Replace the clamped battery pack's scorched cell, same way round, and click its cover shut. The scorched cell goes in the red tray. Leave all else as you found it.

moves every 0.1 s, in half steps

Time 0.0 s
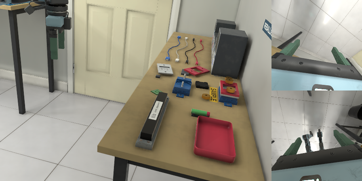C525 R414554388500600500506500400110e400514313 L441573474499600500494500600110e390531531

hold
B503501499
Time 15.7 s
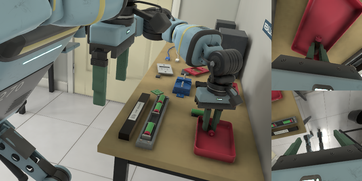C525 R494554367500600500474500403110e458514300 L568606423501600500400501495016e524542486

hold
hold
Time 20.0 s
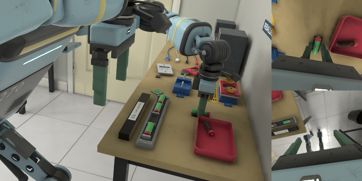C525 R494554367500600500474500403110e458514300 L567606447500600500475500403031e519540507

hold
L500500500500500500469
hold
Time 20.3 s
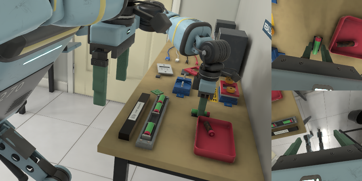C525 R494554367500600500474500403110e458514300 L567606447500600500475500403028e519540507

hold
hold
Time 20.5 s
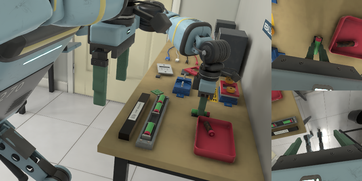C525 R494554367500600500474500403110e458514300 L567606447500600500475500403016e519540507

hold
hold
L500492500
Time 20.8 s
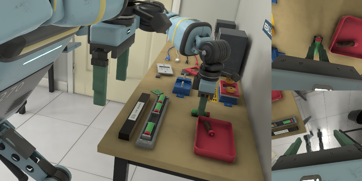C525 R494554367500600500474500403110e458514300 L567606447500600500475500403016e519540507

L500478500
L500468500
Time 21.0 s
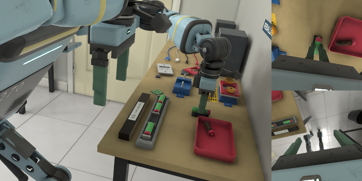C525 R494554367500600500474500403110e458514300 L567603447500600500475500403016e519539507

L500466500
L500472500
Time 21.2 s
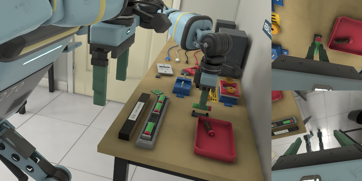C525 R494554367500600500474500403110e458514300 L567599447500600500475500403016e519537507

hold
hold
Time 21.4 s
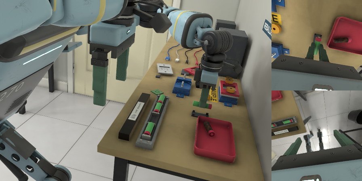C525 R494554367500600500474500403110e458514300 L567598447500600500475500403016e519537507

hold
hold
L495498496500506500500
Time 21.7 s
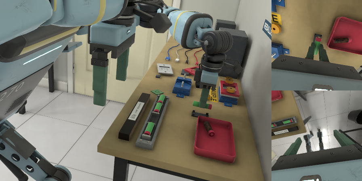C525 R494554367500600500474500403110e458514300 L567598447500600500474500403016e519537507

L489496494498512499500
L480494490500522497500
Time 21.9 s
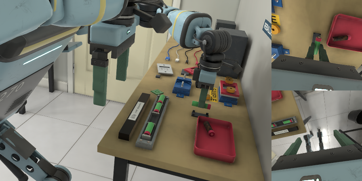C525 R494554367500600500474500403110e458514300 L566598446500600500468500405016e519536508

L472492487500530500500
L466490485502534501500
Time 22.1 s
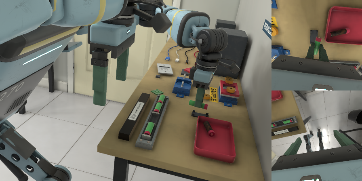C525 R494554367500600500474500403110e458514300 L562597445500600500457500410016e518536508

L465490483500536500500
L465490483500538500500
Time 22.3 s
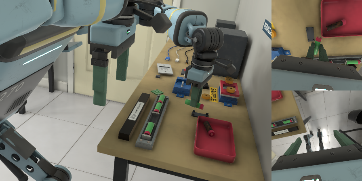C525 R494554367500600500474500403110e458514300 L558596443501600500445500417016e518536509

L465492483500538500500
L466494482500536500500e498490499
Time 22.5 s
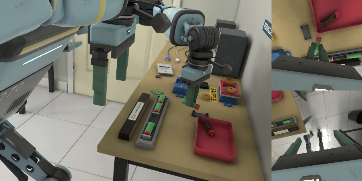C525 R494554367500600500474500403110e458514300 L554595441501600500433501426016e518535509

L468496483500536503500
L466498485500536503500
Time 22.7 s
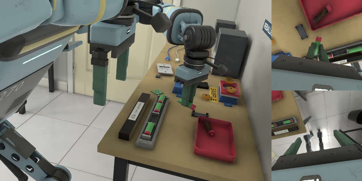C525 R494554367500600500474500403110e458514300 L551595439500600500423500436016e518534509

L465500483500538500500
L465498483500538500500
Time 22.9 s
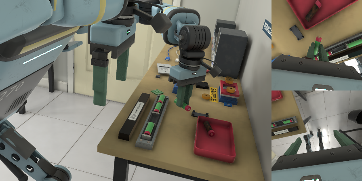C525 R494554367500600500474500403110e458514300 L547595437501600500415501448016e518534509

L465500483500536500500
L465500483500536500500
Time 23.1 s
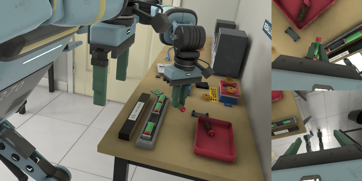C525 R494554367500600500474500403110e458514300 L543595436501600500409501460016e518534509

L466500482500536500500
L466500482500536500500
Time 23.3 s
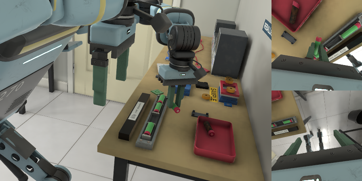C525 R494554367500600500474500403110e458514300 L540595434501600500404501473016e518534508

L465500483500538500500e502496491
L466500485500538503500e502492491
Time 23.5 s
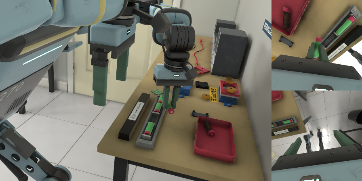C525 R494554367500600500474500403110e458514300 L536595432501600500401501487016e518534507

L466500485500536503500
L465498483500536500500
